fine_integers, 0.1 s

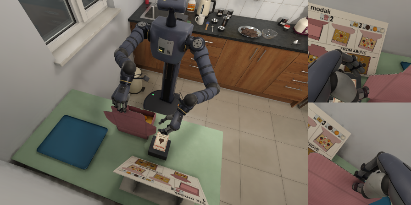R 744 38 310, 26 4 -97, 95 15 26, 0, tips 15 39 125, 24 53 126, 6 53 126, -10 40 66, -21 39 59. L 703 241 221, 34 -69 -64, -89 -45 0, 30, tips 15 -24 124, 24 -69 125, 6 -69 125, -10 -40 66, -21 -39 60. Base. Camera 1063 365 970, -53 -25 -81, -45 89 2
74429,3807,31038,19172,22507,2941,0,1542,3858,12514,2403,5269,12613,619,5292,12600,-991,4026,6588,-2134,3912,5949,70270,24074,22123,21272,-13141,9950,2996,1523,-2414,12415,2370,-6884,12498,628,-6934,12487,-959,-4038,6601,-2115,-3897,5960,0,0,0

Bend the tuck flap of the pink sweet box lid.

74457,3807,30962,19175,22510,2933,0,1642,5258,11914,2203,4569,12313,619,4692,12200,-991,4026,6288,-2034,3912,5649,70294,24077,22098,21273,-13139,9946,3035,1535,-2388,12418,2376,-6902,12501,630,-6952,12493,-963,-4041,6667,-2059,-3900,5996,-17,1,-2
